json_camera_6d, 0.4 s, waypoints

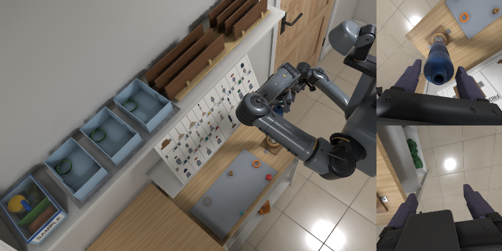R 636 -185 1842, 16 51 85, 67 -69 28, 94. L 439 -77 1539, 16 51 85, -99 4 16, 68. Base. Camera 1694, -16 -51 -85
{"right": {"position": [0.636, -0.185, 1.842], "rotation": [-0.723, -0.523, 0.451, 0.671, -0.686, 0.281], "gripper": 0.094}, "left": {"position": [0.439, -0.077, 1.539], "rotation": [-0.046, 0.861, -0.506, -0.986, 0.041, 0.159], "gripper": 0.068}, "base": [0.000, 0.000, 0.000]}

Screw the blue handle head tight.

{"right": {"position": [0.636, -0.185, 1.842], "rotation": [-0.723, -0.523, 0.451, 0.671, -0.686, 0.281], "gripper": 0.094}, "left": {"position": [0.439, -0.077, 1.539], "rotation": [-0.058, 0.862, -0.504, -0.986, 0.031, 0.166], "gripper": 0.017}, "base": [0.000, 0.000, 0.000]}
